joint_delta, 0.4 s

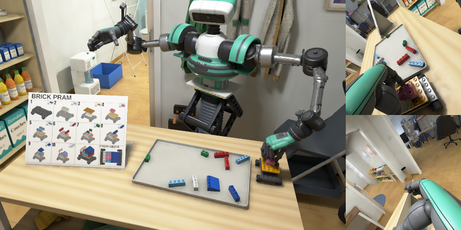R joints 65 62 -33 121 -134 66 -60, 569 -209 436, 65 68 -34, 71 -70 -3, 96, tips 15 -12 123, 21 106 124, 4 106 125, -13 107 122, -28 104 102. L joints 52 103 -72 86 142 -63 -93, 337 530 78, 0 -1 -100, -53 85 -1, 15, tips 13 -26 124, 15 -68 125, 7 -45 63, -11 -43 56, -22 -41 51. Torso joints 293. Camera 1230 801 732, -65 -58 -48, -67 74 2

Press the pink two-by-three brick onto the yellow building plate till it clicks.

L501500503500499497503507t500507500i500495500m500500501r500501501l500501501
